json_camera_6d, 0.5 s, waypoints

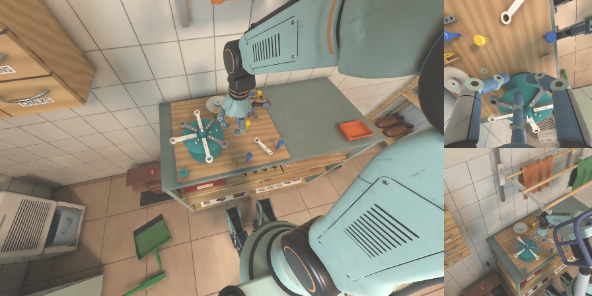R 45 -84 557, -2 48 88, -58 71 -40, 33, tips 0 -26 147, 21 12 146, -21 13 146. Base. Camera 596, 0 -50 -87
{"arm": {"position": [0.045, -0.084, 0.557], "rotation": [0.814, 0.515, -0.268, -0.581, 0.709, -0.400], "gripper": 0.033, "thumb": [0.000, -0.026, 0.147], "index": [0.021, 0.012, 0.146], "middle": [-0.021, 0.013, 0.146]}, "base": [0.000, 0.000, 0.000]}

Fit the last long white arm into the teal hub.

{"arm": {"position": [0.162, -0.048, 0.661], "rotation": [0.332, 0.824, -0.460, -0.943, 0.289, -0.163], "gripper": 0.033, "thumb": [0.000, -0.025, 0.147], "index": [0.021, 0.012, 0.146], "middle": [-0.021, 0.013, 0.146]}, "base": [0.000, 0.000, 0.000]}
